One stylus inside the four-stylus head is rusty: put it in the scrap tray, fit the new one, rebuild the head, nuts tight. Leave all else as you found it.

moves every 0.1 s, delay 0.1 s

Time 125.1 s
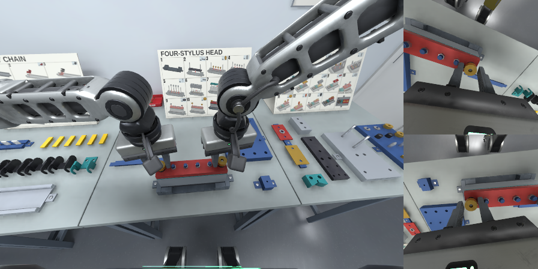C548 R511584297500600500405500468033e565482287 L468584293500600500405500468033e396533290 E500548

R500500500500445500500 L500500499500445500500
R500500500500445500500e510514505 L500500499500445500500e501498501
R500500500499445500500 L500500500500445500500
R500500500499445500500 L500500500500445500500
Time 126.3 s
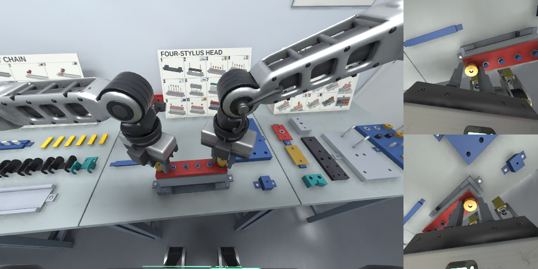C548 R510584297500600500595500470033e576499294 L468584293499600500595501470033e396534290 E500548

R500500500500445500500 L500500500500445500500
R500500500500445500500e503508502 L500500500500445500500
R500500500500445499500 L500500500500445500500
R500500500500444499500 L500500500500444500500
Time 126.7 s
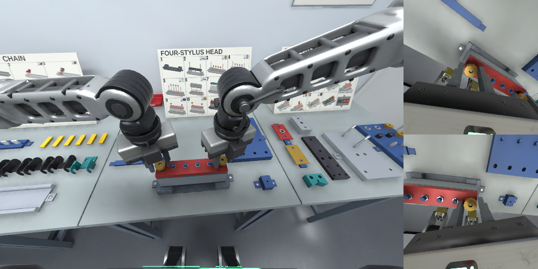C548 R511583297500600500587500550033e578502295 L468583293500600500587500550033e396533290 E500548

R500500501500448500500e503506501 L500500500500448500500e500498500
R500500501500468500500 L500500500500468500500
R500500499500489500500 L500500500500489500500
hold
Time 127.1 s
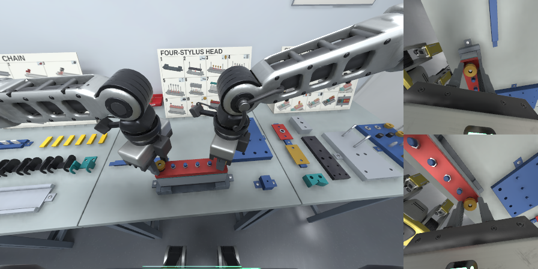C548 R511583297500600500535500594033e579505296 L468583293500600500534500594033e396533290 E500548

R500500500500500500467 L500500500500500500467
hold
hold
hold
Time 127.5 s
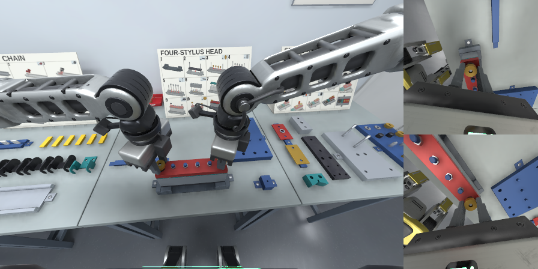C548 R511583297500600500533500594025e579505296 L468583293500600500533501594027e396533290 E500548

R500500500500504500500 L500500500500504500500
R500500500500524500500 L500500500500524500500
R500500500500544500500 L500500500500544500500
R500500500500553500500e497491498 L500500500500553500500
